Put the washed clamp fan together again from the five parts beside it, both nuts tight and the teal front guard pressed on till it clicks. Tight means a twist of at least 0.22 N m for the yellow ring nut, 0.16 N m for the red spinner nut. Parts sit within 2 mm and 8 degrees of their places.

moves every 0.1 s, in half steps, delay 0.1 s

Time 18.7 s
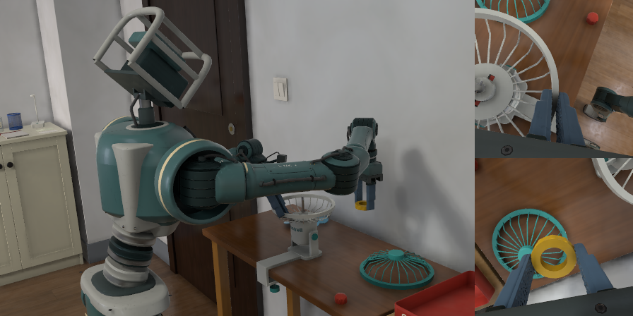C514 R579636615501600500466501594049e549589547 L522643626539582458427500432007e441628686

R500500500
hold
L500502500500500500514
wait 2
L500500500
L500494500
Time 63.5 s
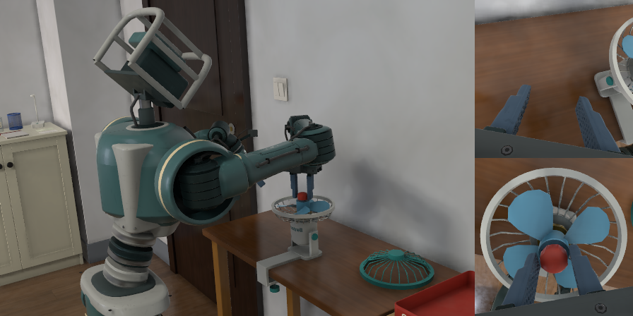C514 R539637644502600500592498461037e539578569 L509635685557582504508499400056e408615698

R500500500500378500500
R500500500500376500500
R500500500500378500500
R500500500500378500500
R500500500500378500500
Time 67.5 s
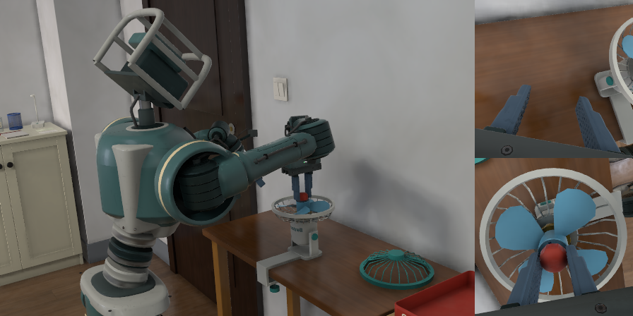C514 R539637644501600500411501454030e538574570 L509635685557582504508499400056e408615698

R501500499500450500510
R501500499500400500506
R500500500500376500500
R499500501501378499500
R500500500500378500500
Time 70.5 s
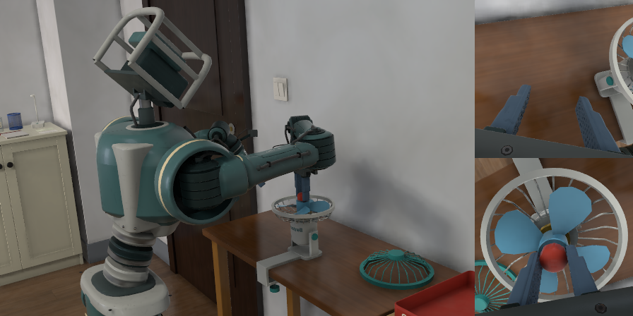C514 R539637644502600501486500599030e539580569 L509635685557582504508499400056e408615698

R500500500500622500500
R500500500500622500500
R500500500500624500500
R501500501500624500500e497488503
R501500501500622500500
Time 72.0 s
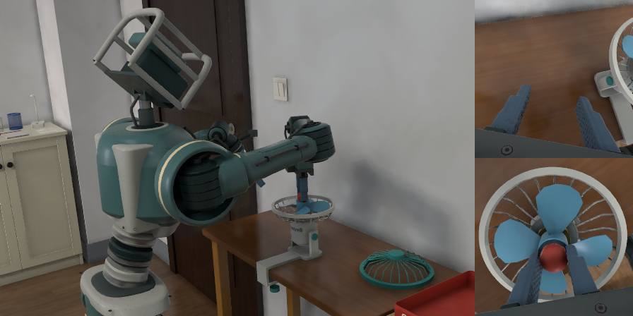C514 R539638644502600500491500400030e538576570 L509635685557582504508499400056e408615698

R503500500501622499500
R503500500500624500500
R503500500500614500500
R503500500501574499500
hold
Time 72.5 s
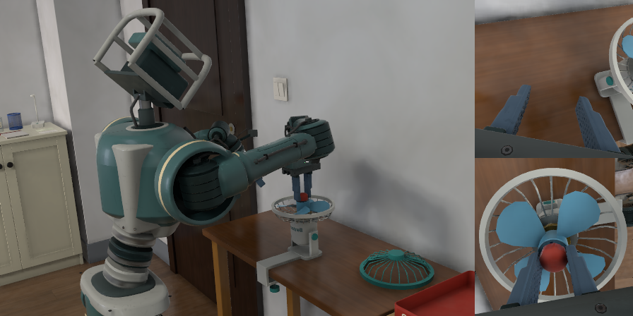C514 R539638644502600500412502452030e538574570 L509635685557582504508499400056e408615698

hold
hold
R503500500500452500510
R503500500500400500506
R500500500501378499500
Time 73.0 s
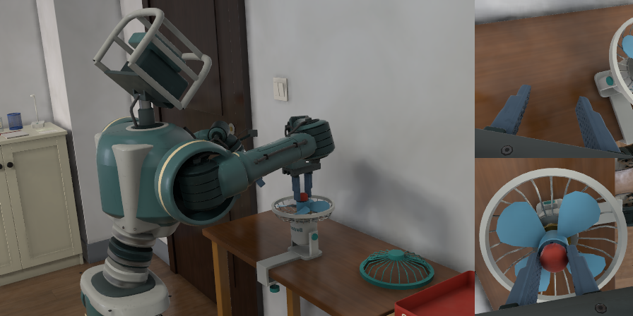C514 R539638644501600500425501434036e538575570 L509635685557582504508499400056e408615698

R500500500501378499500
R500500500500378500500
R500500500500378500500
R499500501500376500500
R499500499500376500500
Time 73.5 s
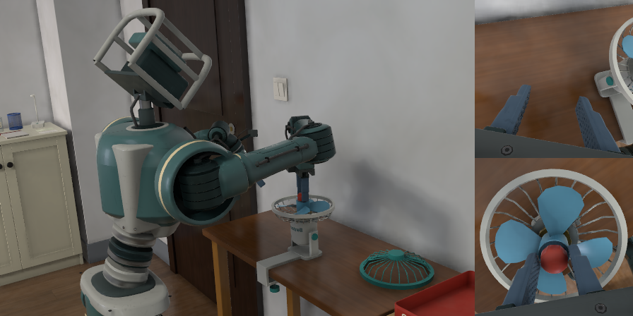C514 R539637644502600501527500404036e539577569 L509635685557582504508499400056e408615698

R500500500500378500500
R500500500500378500500
R500502500500378500500
R500502500500376500500
R500500500500376500500
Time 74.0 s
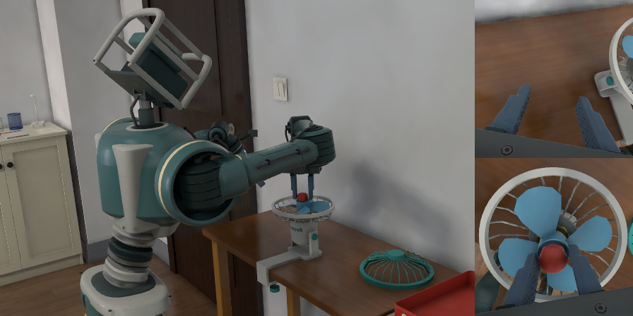C514 R539638644502600500598498482036e539579569 L509635685557582504508499400056e408615698

R500498500500378500500
R500500500500378500500
R500500500500376500500
R500500500500378500500
R500500500500376500500
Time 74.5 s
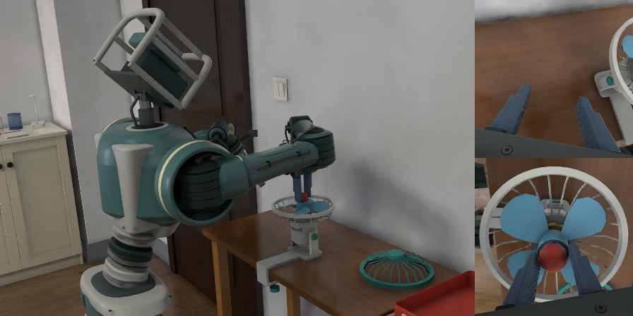C514 R539638644502600500558499581036e539580569 L509635685557582504508499400056e408615698

R500500500500378500500
R500500500500376500500e500496500
R500500500500376500500
R500500500500378500500
R500500500500376500500
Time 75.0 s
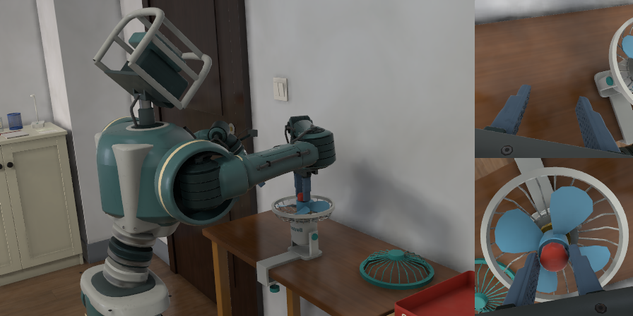C514 R539637644502600500452501588036e539580569 L509635685557582504508499400056e408615698

R500500500500394500490
R500500500500478500500
R500500500500566500500
R501500499500614500500
R501500499500624500500
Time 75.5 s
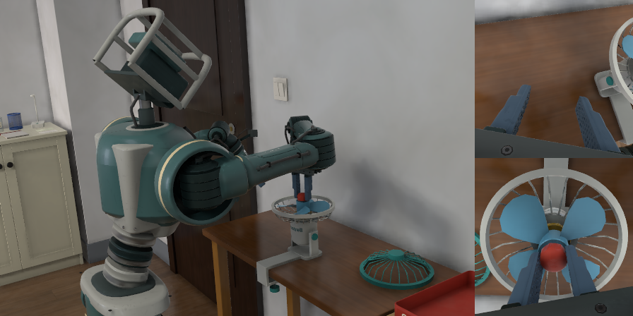C514 R539638644502600501435501576029e539581569 L509635685557582504508499400056e408615698

R501500499500622500497
R500500500500624500500
R500500500500622500500
R500500500500624500500
R500500500500624500500
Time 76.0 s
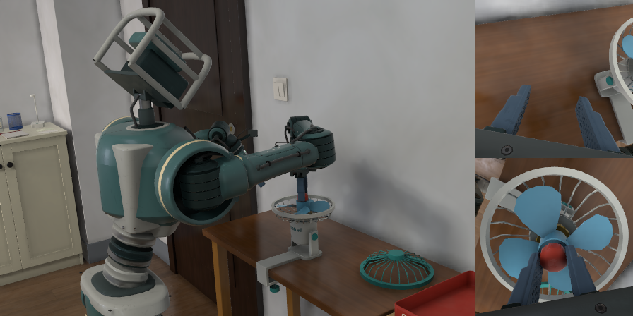C514 R539638644502600500540499591029e539580569 L509635685557582504508499400056e408615698

R501500501500624500500
R501500501500624500500
R501500501500624500500
R501500501500622500500
R501500501501624499500
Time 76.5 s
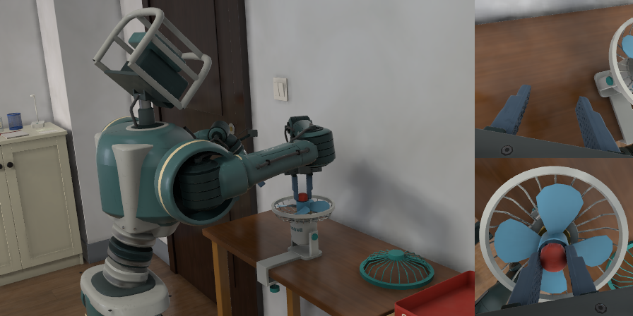C514 R539638644502600500600498492029e539579569 L509635685557582504508499400056e408615698

R501500501501624499500
R501502501500622500500
R501502501500622500500
R501502501501624499500
R503502500501624499500
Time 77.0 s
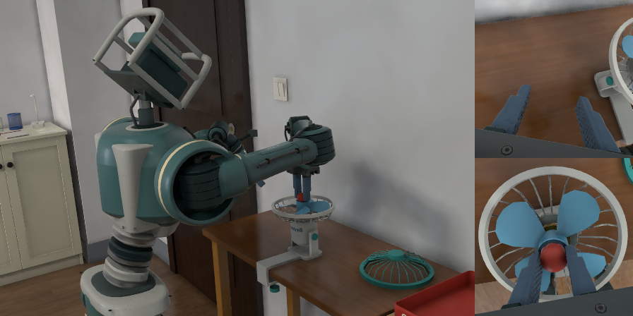C514 R539638644502600500546499411029e539578569 L509635685557582504508499400056e408615698

R503502500500624500500e499490501
R503502500500624500500
R503502500500622500500
R503502500500622500500
R503502500500616500500
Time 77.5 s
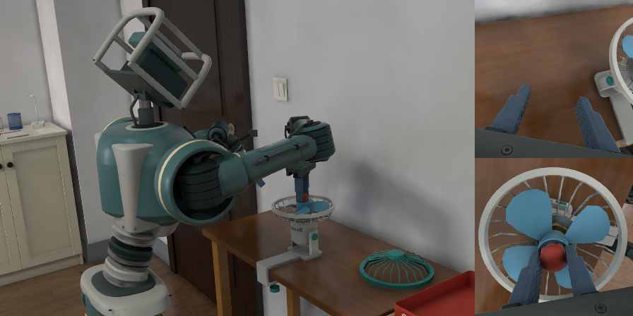C514 R539638644502600500431501428029e538576569 L509635685557582504508499400056e408615698

R503502500500574500500
hold
hold
hold
R501500499500450500508
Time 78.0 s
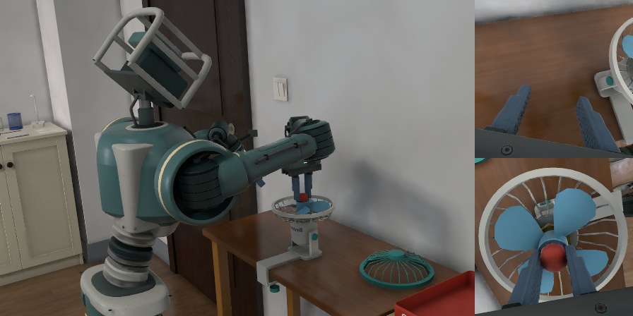C514 R539638644501600500411501454029e538575570 L509635685557582504508499400056e408615698

R501500499500400500500
R503500500500380500500
R500502500500380500500
R499500501500376500500
R500500500500378500500
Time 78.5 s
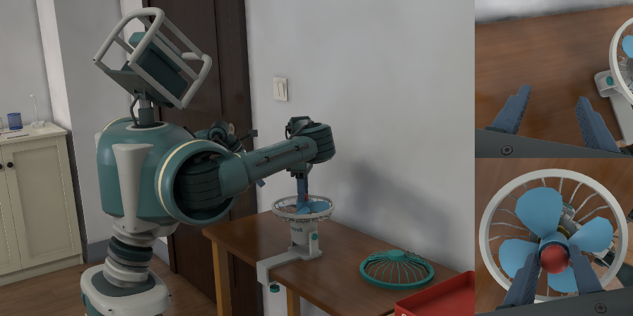C514 R539638644502600500481500402037e539577569 L509635685557582504508499400056e408615698

R500500500500376500500
R500500500501378499500
R500500500501376499500
R500500500500376500500
R500500500500378500500
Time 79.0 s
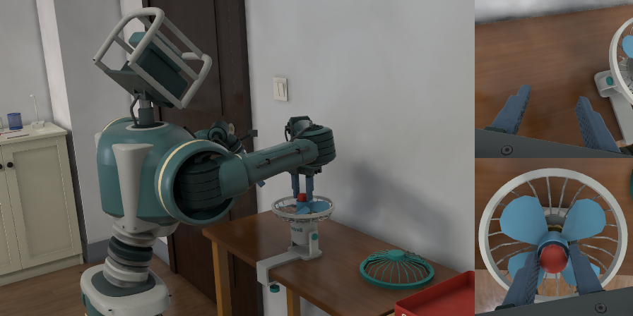C514 R539638644502600501580499441037e539578569 L509635685557582504508499400056e408615698

R500500500500378500500
R500500500500378500500
R500500500500378500500
R500500500500378500500
R501500499500378500500
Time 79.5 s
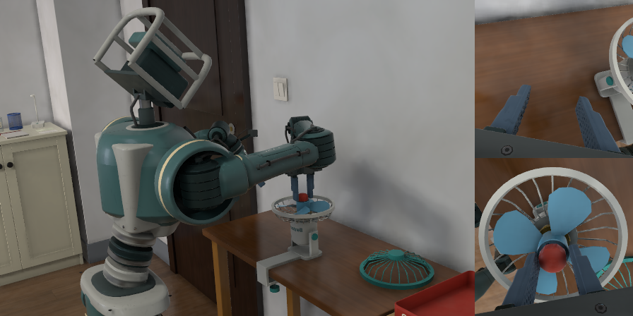C514 R539638644502600501588498547037e539580569 L509635685557582504508499400056e408615698

R501500499500378500500
R500500500500378500500
R500500500500378500500
R500500500500378500500
R500500500500378500500e499494504
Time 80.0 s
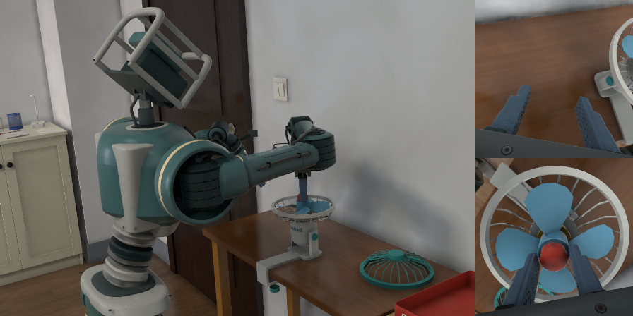C514 R539638644501600500497500600037e539581569 L509635685557582504508499400056e408615698

R500500500500394500488
R500500500500472500500
R500500500500560500500
R501502499499604499500
R501502499499614499500
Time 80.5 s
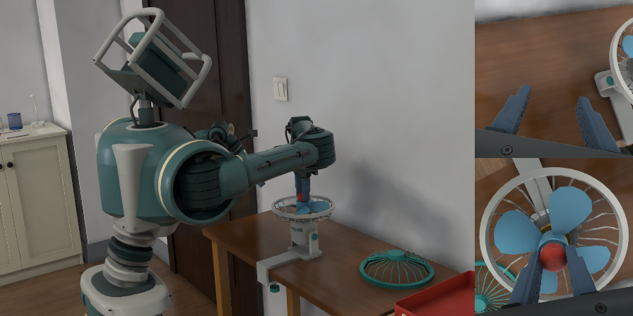C514 R539638644502600501483500599029e539580569 L509635685557582504508499400056e408615698

R501502499500614500495
R501502499500614500500
R501502499500614500500
R501502499500612500500
R501502501500614500500
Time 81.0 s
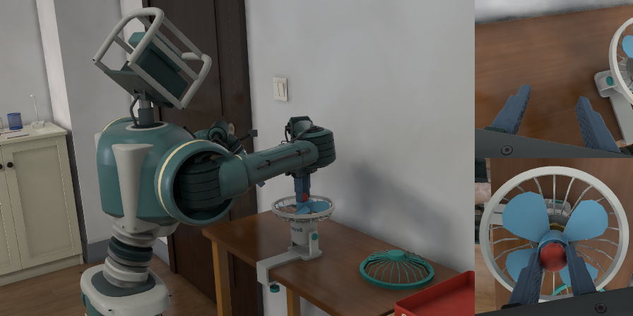C514 R539638644502600501577498564029e539579569 L509635685557582504508499400056e408615698

R501502501500614500500
R501502501500614500500
R503502500500612500500
R503502500500614500500
R504502501500614500500
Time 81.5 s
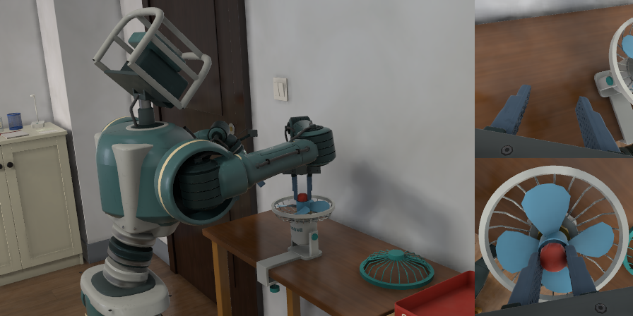C514 R539638644502600500597499477029e539579569 L509635685557582504508499400056e408615698

R504502501500614500500
R504502501501614499500
R504502501500614497500
R504502501499614499500
R504502499500614500500
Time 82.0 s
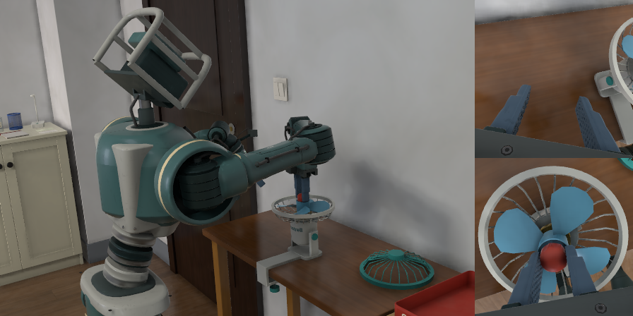C514 R539638644502600500530500404028e539577569 L509635685557582504508499400056e408615698

R504502499500610500500
R504502499499586499500
R504502499499556499500
R504502499500530500500
hold
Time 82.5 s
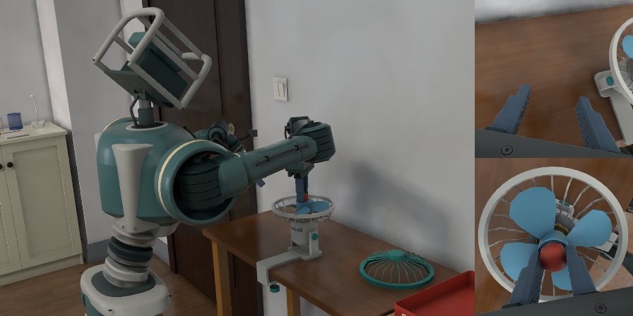C514 R539638644502600501455501410028e539576569 L509635685557582504508499400056e408615698

hold
R500500500500500500500
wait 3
R501500499500500500510
hold
R504500499
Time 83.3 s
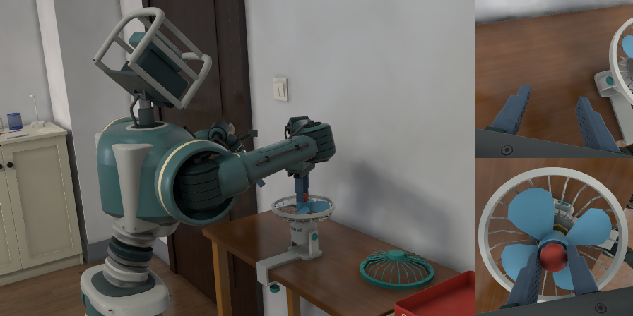C514 R539638644502600501455501411038e539576569 L509635685557582504508499400056e408615698

R503500500499502499500
hold
R499482501500498500500
R499458501500496500519
R507452493500494497500
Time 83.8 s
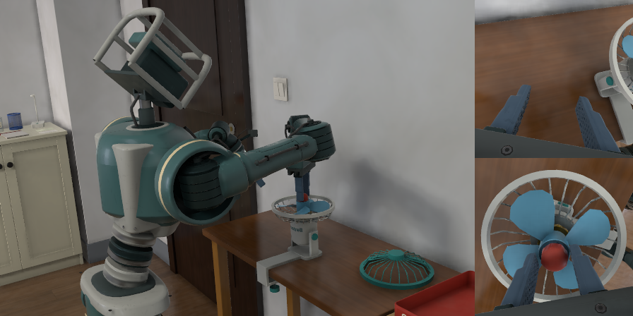C514 R540636644502600500455501411038e539576569 L509635685557582504508499400056e408615698

R521464482499488496500
R548486463496476490500
R571506446493464484500
R583524436493454479500
R586534436494446475500
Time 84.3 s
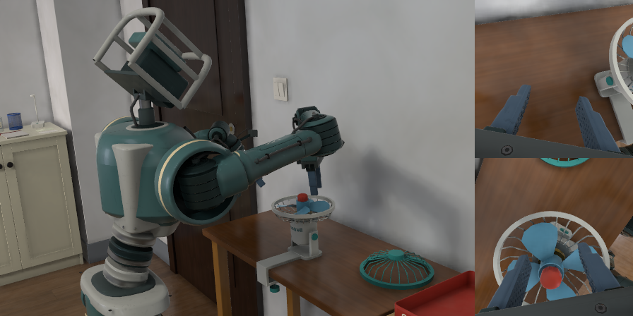C514 R553631633514599498480501402057e543571560 L509635685557582504508499400056e408615698

R585540441497442472500
R581542445501442470500
R578544448504440470500
R574542452506442472500
R575544453508442472500
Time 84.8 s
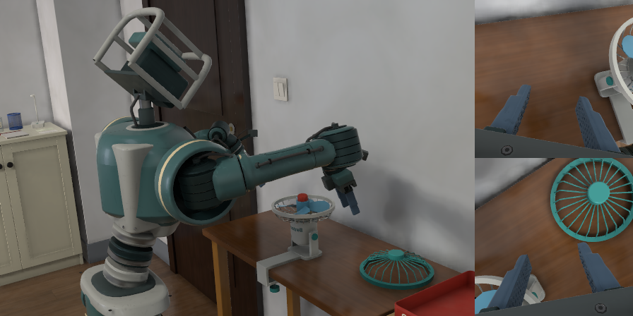C514 R572641620535593511529500404057e549574544 L509635685557582504508499400056e408615698

R578548451511442475500e509524404
R578550448514444477500
R572546451514450480500
R561542456513462484500
R548532466510474490500
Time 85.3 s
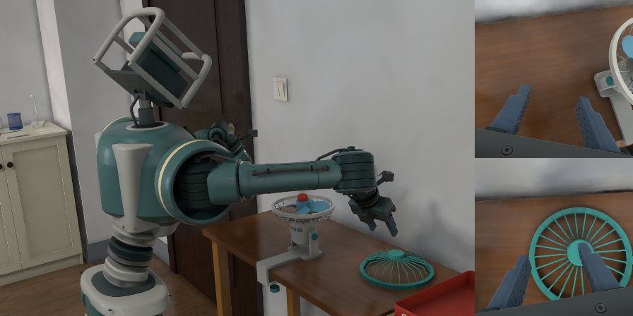C514 R591654607541582540571499430057e551581520 L509635685557582504508499400056e408615698

R531520480506486494500
R518510490503492497500
R507506496
R503502497
hold
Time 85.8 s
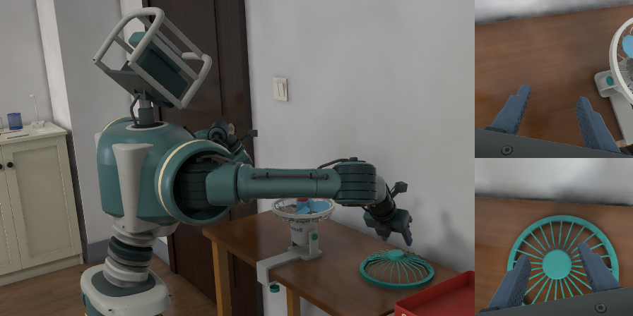C514 R597658603539579547578499437057e550586513 L509635685557582504508499400056e408615698

hold
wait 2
R499520501
R499540501e503512514
R499544501
R500534500
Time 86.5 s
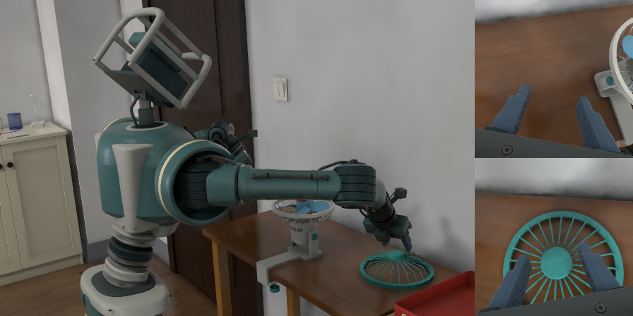C514 R597664603539579547578499437057e550588515 L509635685557582504508499400056e408615698

R499524499
R500516500
hold
hold
hold
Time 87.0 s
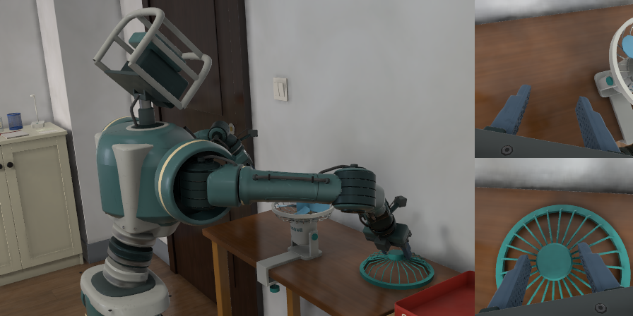C514 R597668603539579547578499437057e550590516 L509635685557582504508499400056e408615698

R500500500500500500460
R500500500500500500460
R500500500500500500460
R500500500500500500460
R500500500500500500490
R500500500500500500490
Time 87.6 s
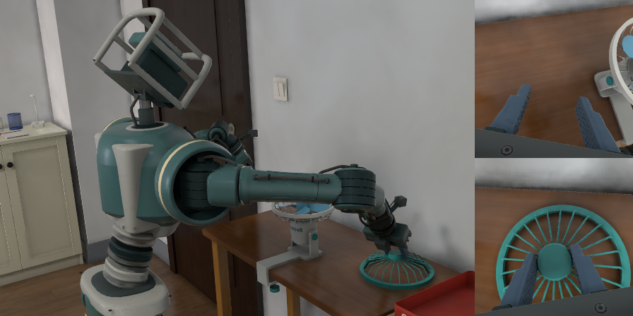C514 R597668603539579547578499437040e550590516 L509635685557582504508499400056e408615698

R500500500500500500490
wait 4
R500472500
R499440501500498500500
R496410504500496500500
R489400508500494500500e494448480
R482394513500492500500e494446486
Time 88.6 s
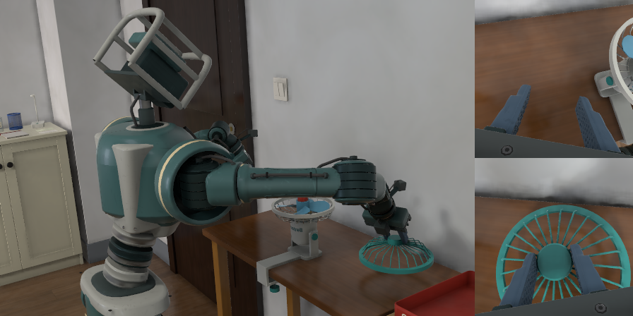C514 R596652604538579548579499439040e550582512 L509635685557582504508499400056e408615698

R473392521500490500500e494452492
R465398527500488500500e494456497
R455402534500488500500
R445412541500488500500
R438420548501488501500
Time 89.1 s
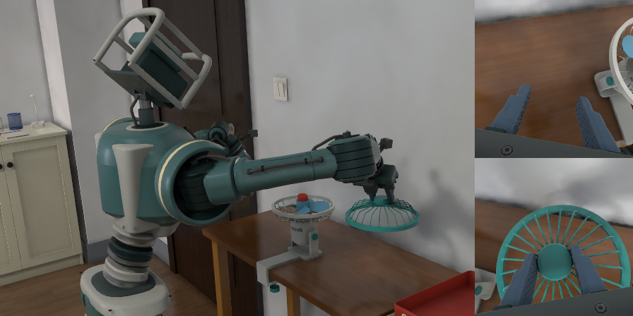C514 R588627610534579551584498446040e548572511 L509635685557582504508499400056e408615698

R428432555501486501500
R422444558500486500500
R417458561500488500500e497466542
R414466564500488500500e496466549
R411482564500488500500e496474558
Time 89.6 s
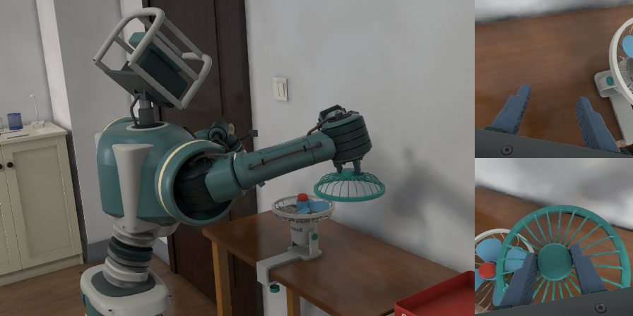C514 R567612625528579555590499456040e548563520 L509635685557582504508499400056e408615698

R408494566500488500500
R411508566501490501500
R415520562501490501500
R429536551500492500500
R449544537
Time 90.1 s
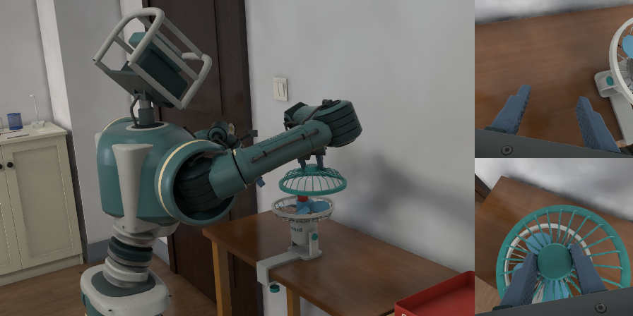C514 R544613642522579557594499465040e546559536 L509635685557582504508499400056e408615698

R473548518500498500500
R492542506501498501500
R500532500e503510503
R501518499
R500508500
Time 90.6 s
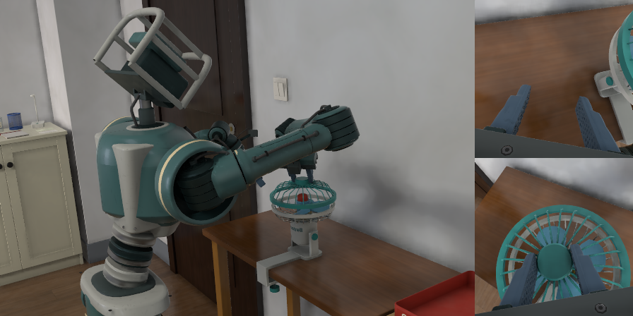C514 R539624646520579558594500467040e546563543 L509635685557582504508499400056e408615698

hold
hold
hold
R501506499
R501512499
R500516500
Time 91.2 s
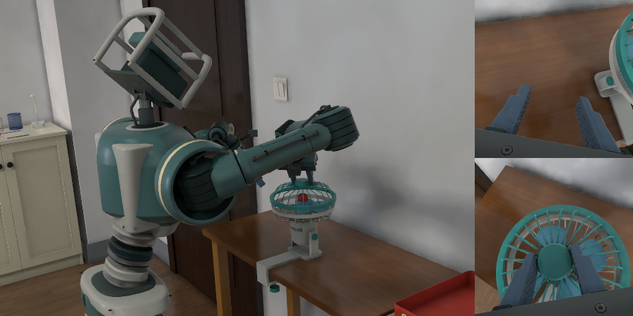C514 R539625645520579558594500467040e547563544 L509635685557582504508499400056e408615698

R500516500
R500514500
R500512500
R499512499
R501514499
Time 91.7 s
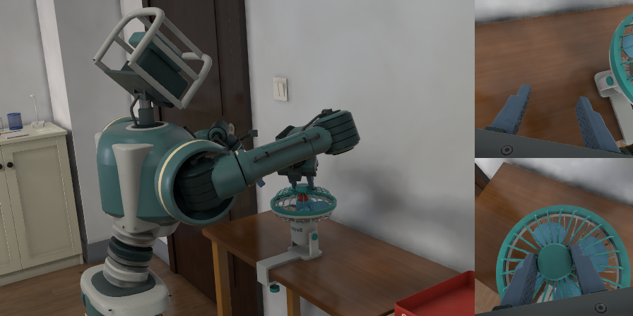C514 R539629645520579558594500467040e547566544 L509635685557582504508499400056e408615698

R501520499
R501526499
R501532499
R501538499
R501542499
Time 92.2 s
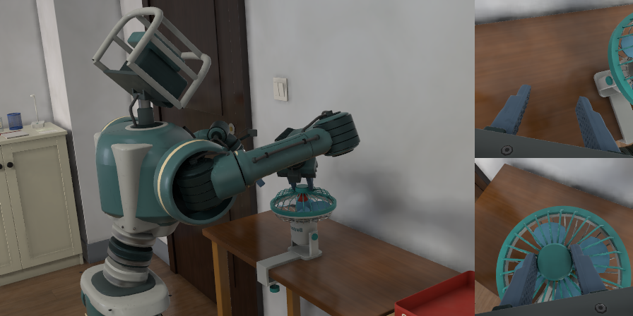C514 R539629645521578560595499468040e547567544 L509635685557582504508500400056e408615697

R501546499494502503500
R501546499
hold
hold
R501534499
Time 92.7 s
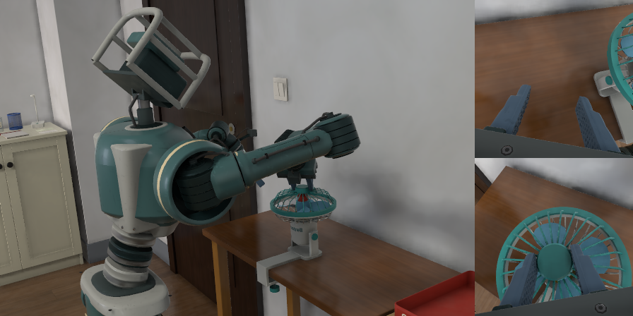C514 R539630645521577561595499468040e548567544 L509635685557582505508500400056e408615697

R501524499
R501514499
R501506499
R501502499
R501498499
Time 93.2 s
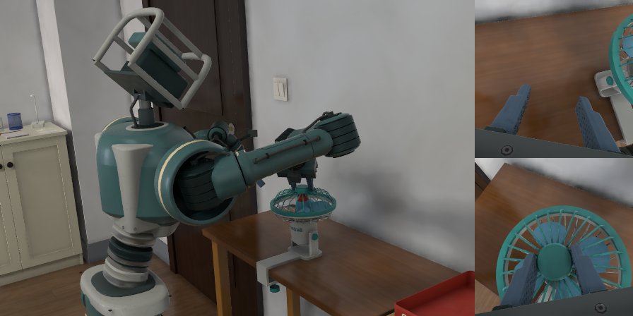C514 R539630645520578559595499468040e547567544 L509635685557582504508499400056e408615698

hold
hold
R501496499
R501494499
hold
hold
R500500500500500500500
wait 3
R500498500500500500517
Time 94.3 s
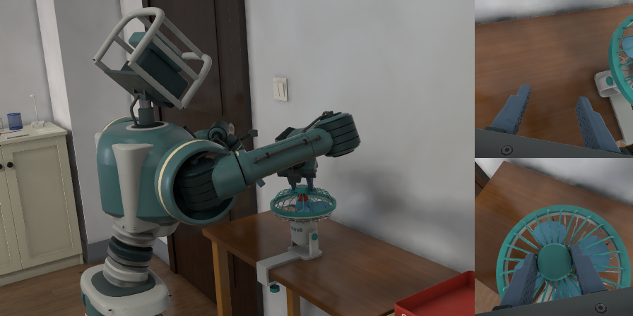C514 R539630645520579558595500468040e547567544 L509635685557582504508499400056e408615698

R501496499
R501496499500502500500
hold
hold
hold
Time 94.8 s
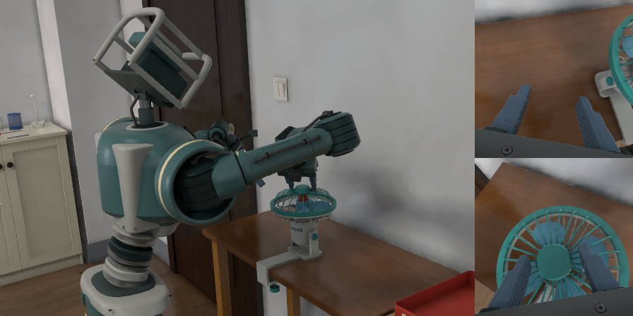C514 R539629645521579558594499467057e547567544 L509635685557582504508499400056e408615698

R500492500
R500472500
R503456497
R508456486499502501500
R523468469497506500500
R542484443497512500500e503486446
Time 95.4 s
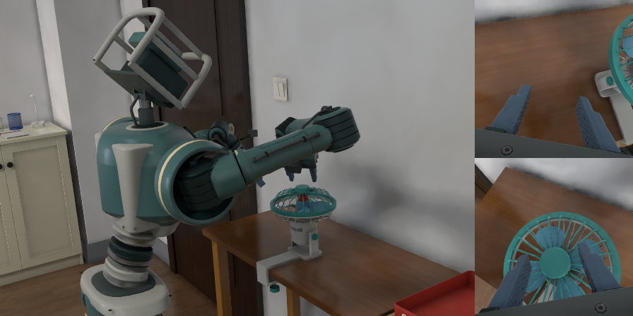C514 R540621644521579557594500466057e547563542 L509635685557582504508499400056e408615698

R557498424497516500500e504492428
R562508412497520503500e504502419
R565516410497522503500e501510422
R565520412496522501500
R557522421496518501500
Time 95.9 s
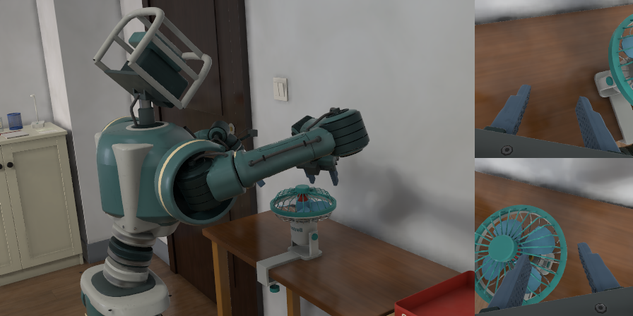C514 R556622622529581551587500450057e548563520 L509635685557582504508499400056e408615698

R545518438497512500500
R531514458499506501500
R518508476500504500500
R510504487
hold
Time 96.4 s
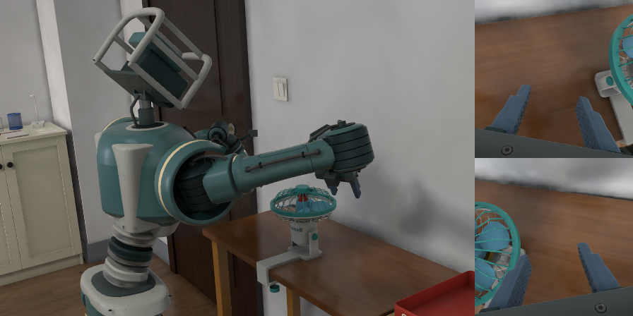C514 R565625610533582547583500444057e547566511 L509635685557582504508499400056e408615698

hold
hold
R500500500
hold
hold
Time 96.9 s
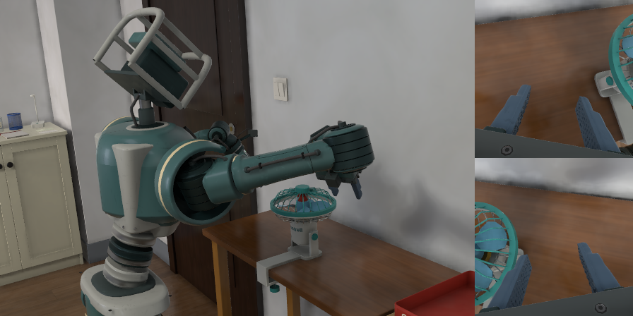C514 R565625610533582547582500443057e547566510 L509635685557582504508499400056e408615698

hold
hold
hold
hold
hold
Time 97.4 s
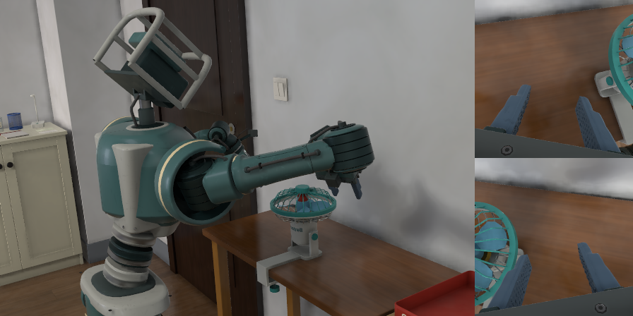C514 R565625610533582547582500443057e547566510 L509635685557582504508499400056e408615698

done
